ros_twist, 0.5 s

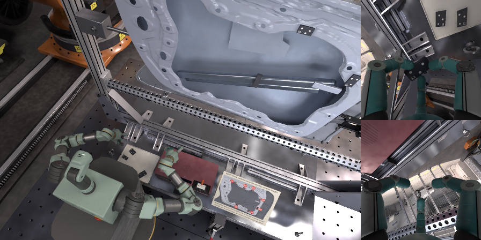R 522 -250 690, 77 0 -64, 59 40 70, 47, tips 0 -32 133, 28 16 133, -27 15 132. L 519 206 577, 48 -4 -88, -88 -4 -48, 33, tips 0 26 131, 22 -11 132, -21 -11 132. Base. Camera -102 -472 2155, 50 17 -85, 37 -93 4

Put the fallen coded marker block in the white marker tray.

right_twist: {linear: {x: 0.000, y: 0.000, z: 0.000}, angular: {x: 0.00, y: 0.00, z: 0.00}}
right_gripper: {position: 0.047}
right_thumb: {thumb_x: 0.000, thumb_y: 0.000, thumb_z: 0.000}
right_index: {index_x: 0.000, index_y: 0.000, index_z: 0.000}
right_middle: {middle_x: 0.000, middle_y: 0.000, middle_z: 0.000}
left_twist: {linear: {x: -0.095, y: -0.151, z: -0.179}, angular: {x: -0.16, y: 0.93, z: 0.26}}
left_gripper: {position: 0.029}
left_thumb: {thumb_x: 0.000, thumb_y: 0.000, thumb_z: 0.000}
left_index: {index_x: 0.000, index_y: 0.000, index_z: 0.000}
left_middle: {middle_x: 0.000, middle_y: 0.000, middle_z: 0.000}
cmd_vel: {linear: {x: 0.000, y: 0.000}, angular: {z: 0.000}}
